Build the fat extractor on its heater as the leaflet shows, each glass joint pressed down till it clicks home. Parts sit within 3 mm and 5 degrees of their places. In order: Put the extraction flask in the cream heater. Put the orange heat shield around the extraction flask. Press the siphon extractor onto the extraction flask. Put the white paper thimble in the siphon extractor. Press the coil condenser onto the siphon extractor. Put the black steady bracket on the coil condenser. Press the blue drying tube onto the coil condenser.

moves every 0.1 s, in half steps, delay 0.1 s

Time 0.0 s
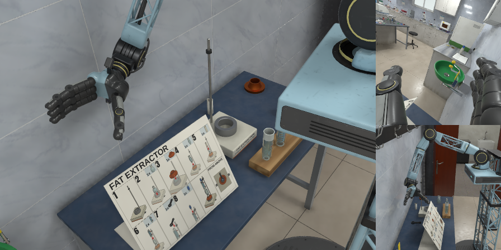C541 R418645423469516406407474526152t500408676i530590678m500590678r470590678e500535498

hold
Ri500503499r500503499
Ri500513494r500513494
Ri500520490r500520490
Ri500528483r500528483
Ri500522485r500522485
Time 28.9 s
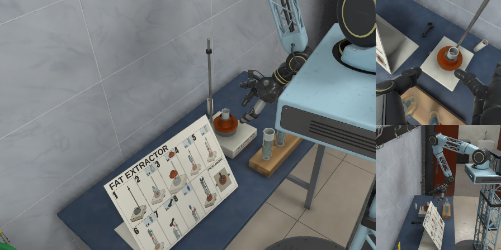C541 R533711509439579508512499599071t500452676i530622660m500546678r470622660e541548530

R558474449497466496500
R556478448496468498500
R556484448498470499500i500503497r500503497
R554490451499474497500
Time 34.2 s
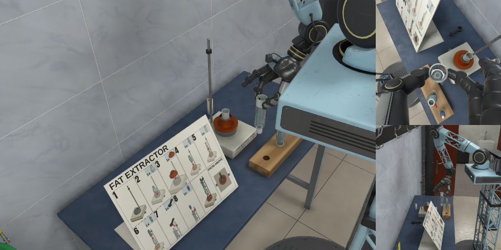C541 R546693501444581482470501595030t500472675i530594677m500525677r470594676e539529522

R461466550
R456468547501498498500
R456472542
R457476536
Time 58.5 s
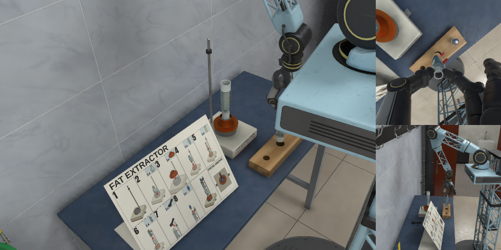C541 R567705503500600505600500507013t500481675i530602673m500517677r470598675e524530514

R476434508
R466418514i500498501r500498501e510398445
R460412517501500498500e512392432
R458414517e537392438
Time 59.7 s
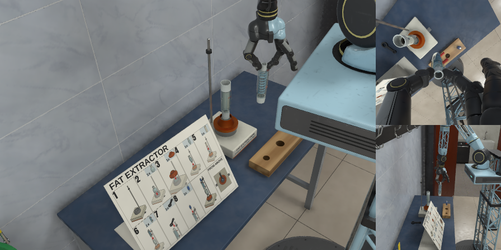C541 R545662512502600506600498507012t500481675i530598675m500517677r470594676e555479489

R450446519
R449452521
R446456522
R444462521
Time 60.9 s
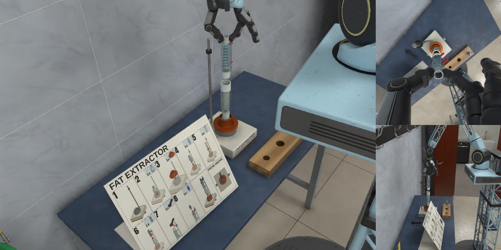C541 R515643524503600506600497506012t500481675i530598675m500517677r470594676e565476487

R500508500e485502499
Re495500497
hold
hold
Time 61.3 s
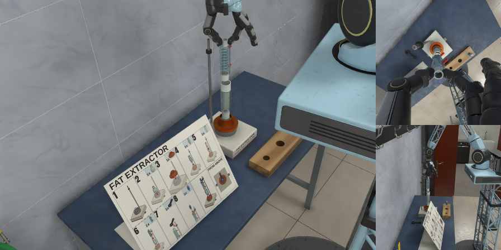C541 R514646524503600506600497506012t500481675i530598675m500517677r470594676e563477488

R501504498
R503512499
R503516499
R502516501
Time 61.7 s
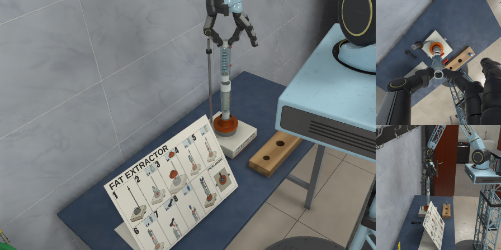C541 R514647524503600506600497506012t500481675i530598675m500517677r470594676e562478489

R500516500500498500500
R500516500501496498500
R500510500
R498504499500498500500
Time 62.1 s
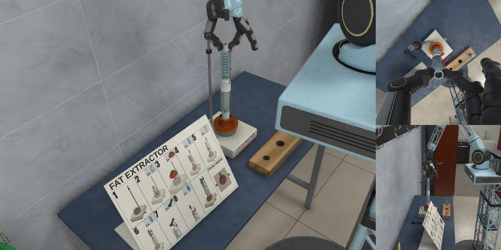C541 R515650524503600506600496507012t500481675i530598675m500517677r470594676e560480491

R500500500
hold
hold
R498506499
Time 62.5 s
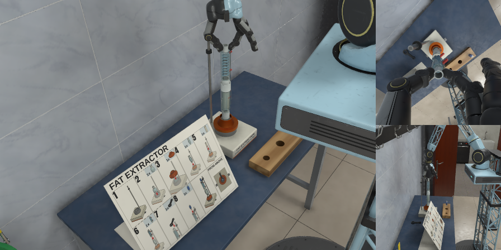C541 R515651524503600506600496508012t500481675i530598675m500517677r470594676e560480492

R500516500
R500520500
R500520500
R500518500
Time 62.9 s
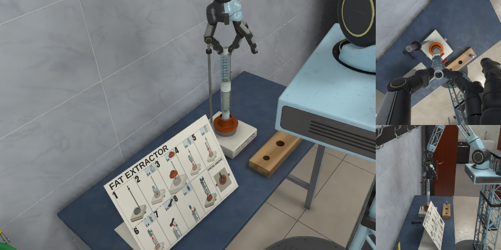C541 R514654524503600506600496508012t500481675i530598675m500517677r470594676e558482493

R501518498
R500518500
R500524500
R500526500
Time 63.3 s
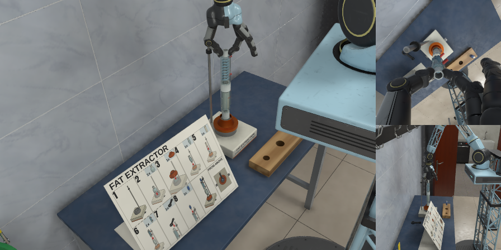C541 R514656524503600506600496508012t500481674i530598675m500517676r470594676e556483494

hold
hold
hold
R502510501
R502500501
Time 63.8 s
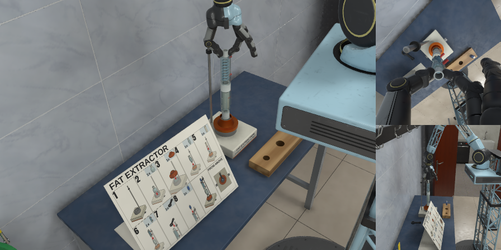C541 R514657524503600506600496508012t500481674i530598675m500517675r470594676e556484494

R501490503
R500482500
R498484499
hold
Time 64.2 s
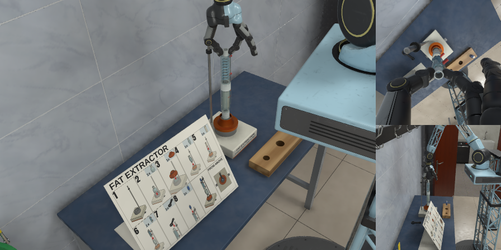C541 R514655524503600506600496508012t500481674i530598675m500517676r470594676e558483494

R500496500
hold
R502498501
R502504501
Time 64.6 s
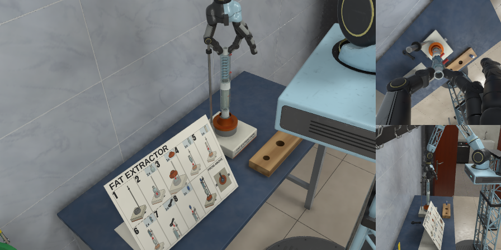C541 R514654524503600506600496508012t500481674i530598675m500517676r470594676e558482493

R500510500
R500512500
R501510498
hold
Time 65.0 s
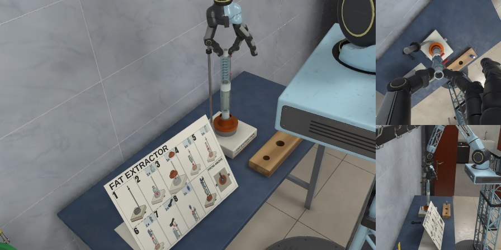C541 R514656524503600506600496508012t500481674i530598675m500517676r470594676e557483494

hold
hold
Rt500520491i500499500m500466483
Rt500510498i500503498m500480493r500505498
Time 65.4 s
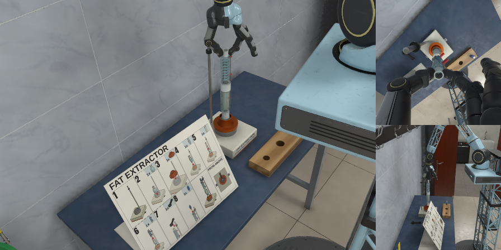C541 R514656524503600506600496508012t500481674i530597675m500517676r470594676e557483494

Rt500482509i500513492m500505504r500515492
Rt500452509i500520487m500540508r500524485
Rt500436503i500520487m500561505r500522485
Rt500442495i500514490m500557500r500517487
Rt500463491i500510492m500536494
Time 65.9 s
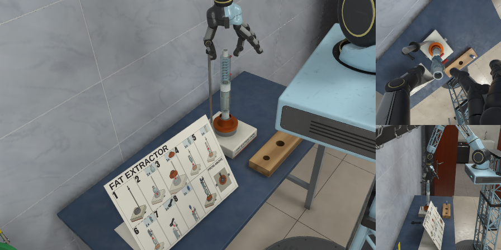C541 R515657524503600506600496508081t500445685i530615664m500549685r470615664e557484495

Rm500521494
R500500500t500491496
R500498500t500498498i500501499m500503498
R500480500t500503499m500495499
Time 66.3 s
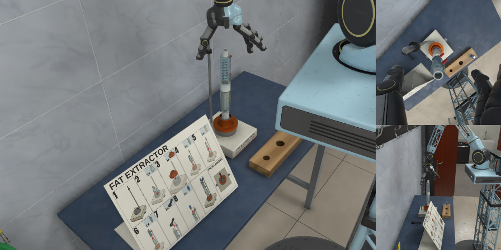C541 R515657524503600506600496508152t500410677i530624657m500586679r470624657e557483495

R498460499500502500500t500507500m500491500
R497446496500506500500t500509500m500490500
R491444495498512499500t500510500m500490500
R473452491498518499500t500509500m500489500
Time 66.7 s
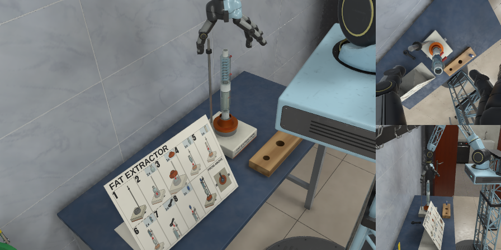C541 R514651524503600506600496507143t500414676i530625657m500581678r470624657e561479491

R454462485498522499500t500508499m500489500
R434474475498526499500t500506499m500489500e463492476
R416480470498532499500t500506499m500489500e457502487
R407488466500536500500t500507500m500488500e456512498
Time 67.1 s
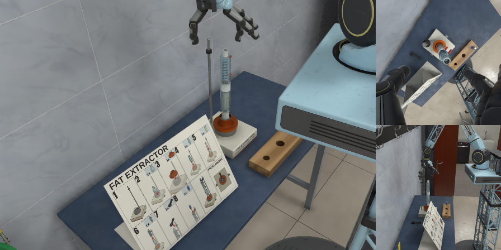C541 R506641521505600504599496490117t500426676i530625657m500566678r470624657e559476485

R409494467500538500500t500508500m500488500e460518508
R419502470498536499500t500509500m500488500e461522514
R430508475497532501500t500510500m500489496e462524512
R439518478499530502500t500510500m500489491e466528518
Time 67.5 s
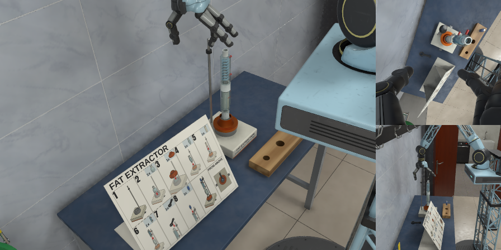C541 R487639514506600502593495464095t500433676i530625657m500552678r470624657e550479486

R445528481500530500500t500510500m500489487e464532522
R448540482500532500500t500510500m500490486
R451552482499536502500t500509500m500490491e451542520
R455562482499538502500t500509496m500490495e454548528
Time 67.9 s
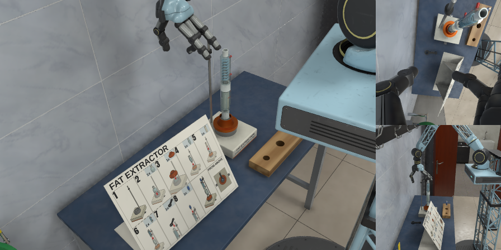C541 R475645509507600500582494443069t500444676i530625657m500537665r470624657e541486490

R464570486499540502500t500510491m500491498e449552525
R471574492499540502500t500511486m500494499e449552521
R476578490499540502500t500511485m500496500e458556525
R481578493502540501500t500510489m500498500e460556522
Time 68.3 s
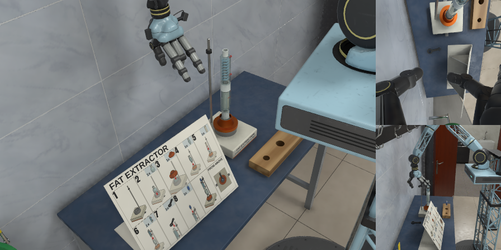C541 R467659506506600497562494422046t500457669i530625657m500526660r470624657e530497495

R488580494502540501500t500509494
R487580495501540503500t500507499e464558522
R489580495499542502500t500506501e468558524
R495582497499542502500t500497503m500497499e461558514
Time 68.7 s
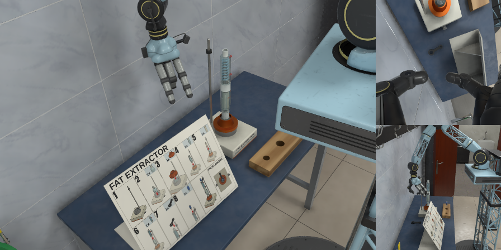C541 R463676504505600495536494407033t500468657i530625657m500525660r470624657e521509500

R496584500501542503500t500503500m500500499e464560513
R497586496501540503500m500501500e469564516
R498586499501540503500t500504499e469564513
R500590500501540503500m500501501e470568514
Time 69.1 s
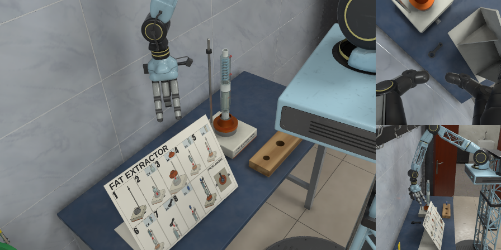C541 R462692504503600494510493401030t500470659i530625657m500523659r470624657e514523503

R501592498501542503500e468572510
R501596498501542503500
R502600501501540503500e465580502
R500608500501540503500e465592502
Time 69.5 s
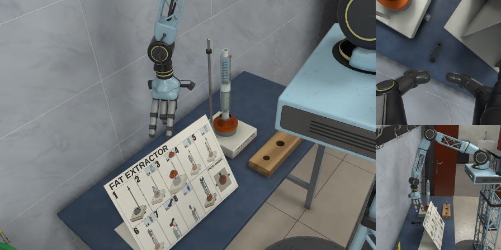C541 R462714504500600493475493403029t500473658i530625657m500525660r470624657e507538506

R502610501501538503500
R501602498501532503500e471588496
R501590498502526501500e478580495
R501568498502516501500
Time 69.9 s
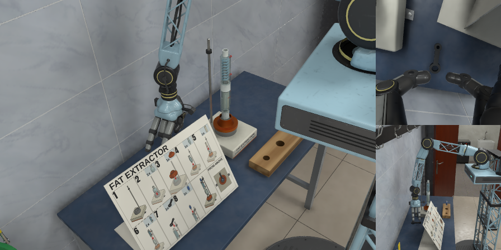C541 R462736504497600493450492414029t500473658i530625657m500525660r470624657e501557506

R501546498
R498520499
R501506498
hold
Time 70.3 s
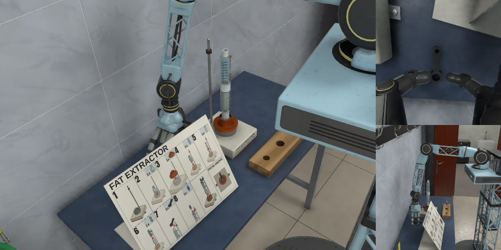C541 R462747503497600494444493418029t500473658i530625657m500525660r470624657e499567506

hold
R499516502
R500532500
R500540500
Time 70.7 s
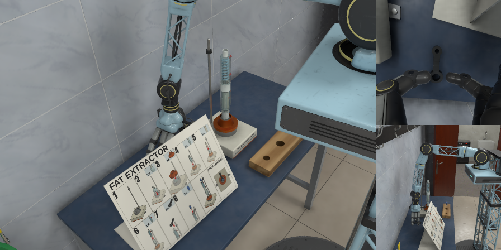C541 R462748503496600494444493417029t500473658i530625657m500525660r470624657e499568505

R500536500
R500528500502498501500
R503522499
R500520500
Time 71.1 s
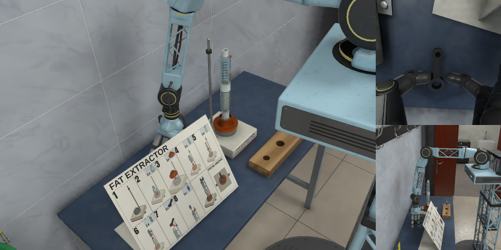C541 R462756503497600494445493417029t500473658i530625657m500525660r470624657e498576505

R500518500
R500512500
hold
hold
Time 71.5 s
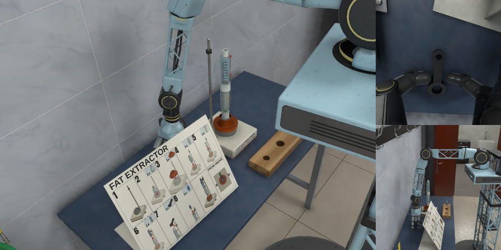C541 R462759504496600494445493417028t500473657i530625657m500525660r470624657e497579505

Rt500500501m500498500
Rt500503501m500495500
Rm500495500
Rt500504501m500495500
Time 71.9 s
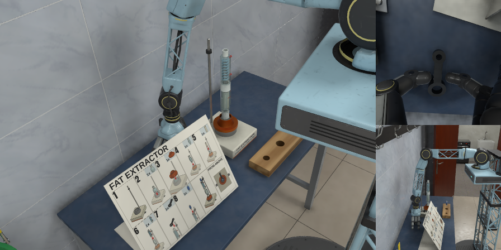C541 R462759504496600495445494417027t500474657i530625657m500524660r470624657e497579504

Rt500503501m500495500
Rt500503501m500495500
Rt500503501m500495500
Rt500503501m500495500
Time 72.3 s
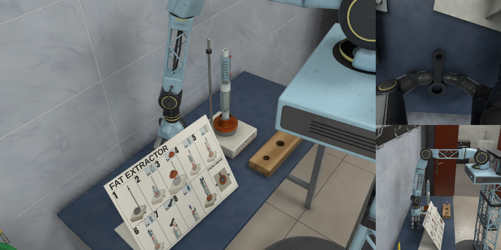C541 R462759504496600495445494417016t500478657i530625657m500517660r470624657e497579504

Rt500499500m500499499
Rt500500499i500498502m500496497r500499502
Rt500502498i500493506m500493495r500495504
Rt500505498m500491495r500493506
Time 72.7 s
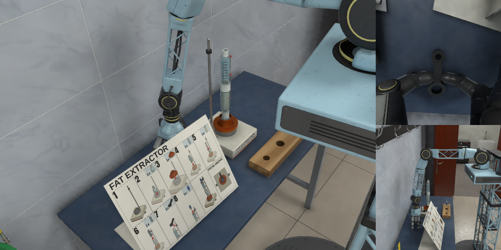C541 R462759504496600495445494417013t500478657i530624658m500515660r470624657e497579504

R501500498i500492506r500492506
R501492498t500505499i500492506m500492497r500492506
R500486500t500505499i500492506r500492506
R500480500i500492505m500491497r500492505
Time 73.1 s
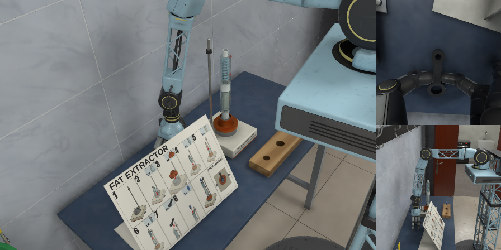C541 R462758503496600495445493417011t500479657i530614665m500514659r470615665e497578504

R502480501t500506498i500492505m500491496r500492505
R500476500i500492505r500492505
R500470500i500492505r500492505
R500466500i500492505r500492505
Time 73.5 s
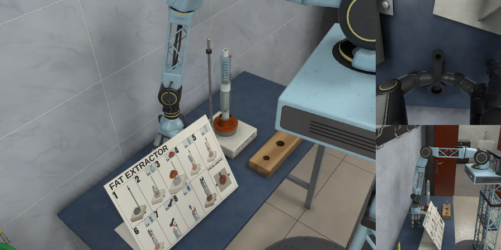C541 R462754503496600495445493417010t500480657i530605672m500514660r470605671e497574505

R502468501i500494503r500491504
R500480500
hold
R500500500i500498501r500499501
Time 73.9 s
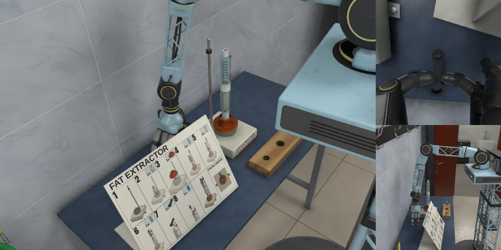C541 R462748503496600495445493417010t500480657i530598675m500514660r470596676e498568505

hold
R500496500
R500480500500496500500
R500458500500490500500
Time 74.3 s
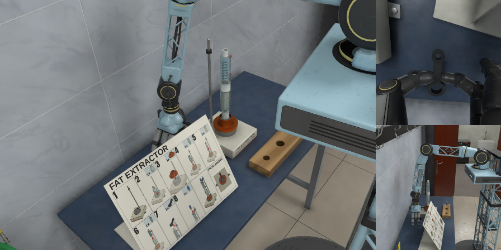C541 R462748503496600494445493417010t500480657i530596676m500514660r470595676e498568505

R500432500500478500500
R500412500500466500500
R500398500500456500500
R500394500498452499500
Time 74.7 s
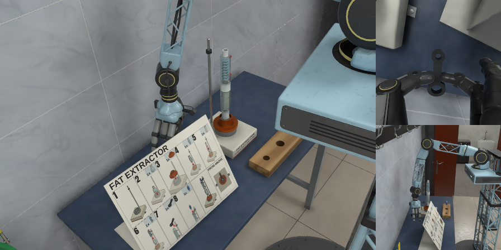C541 R462732504497600494462494408010t500480657i530596676m500514660r470595676e501556506

R502396501498450499500e554422521
R501400503498448499500e554426517
R500404500499448497500e554436517
R498408499501448498500e558444519
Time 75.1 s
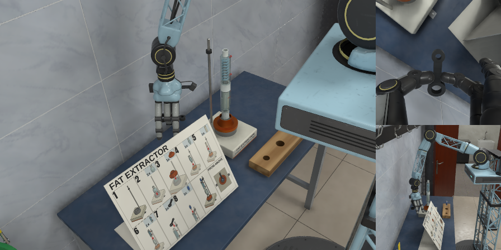C541 R462711504499600494498494400010t500480657i530596676m500514660r470595676e511539509

R500412500500448500500e557448516
R502414501498448499500
R502416501498448499500
R502416501500450500500
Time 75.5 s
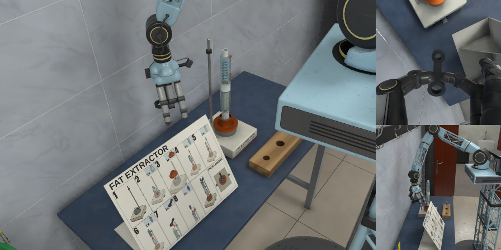C541 R462692504501600494535494407010t500480657i530596676m500514660r470595676e523527512

R503420499500450500500
R502420501498448499500
R505422503499448497500
R509422505500450500500
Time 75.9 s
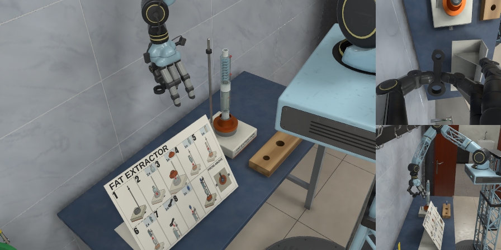C541 R463675504503600496567495426010t500480657i530596676m500514660r470595676e534518513

R511422505500450500500
R513422505498448499500
R516422508498448499500
R520424510500450500500
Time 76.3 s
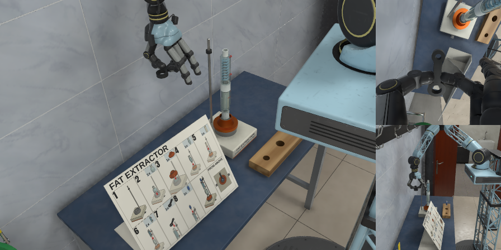C541 R466658505504600497590495457010t500480657i530596676m500514660r470595676e544509513

R523428512500452500500
R529432513498452499500
R534438517498454499500
R539446520498458499500
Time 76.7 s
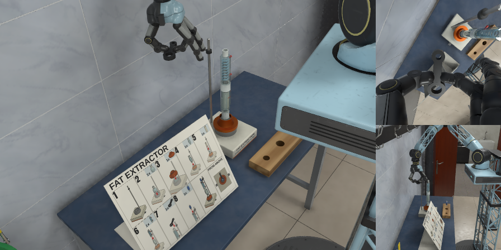C541 R471643508504600499600496491010t500480657i530596676m500514660r470595676e557502512

R542456519500462500500
R542464519500464500500
R545474521498468499500
R550484526498468499500
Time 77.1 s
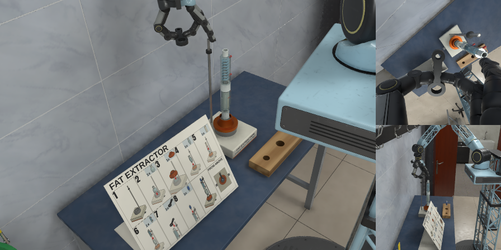C541 R480634512504600501598496520010t500480657i530596676m500514660r470595676e570498512

R559492530500464500500
R570498534500460500500
R584506539498456499500
R590512544498454499500
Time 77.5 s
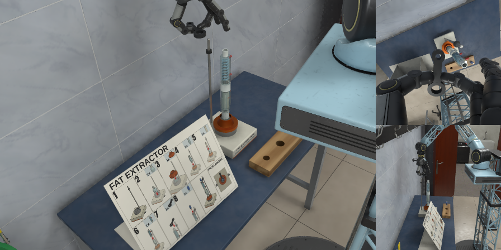C541 R493633519504600502589496546010t500480657i530596676m500514660r470595676e583497512

R581520539500458500500
R567528532500466500500
R544540520501474498500
R527546514501480498500
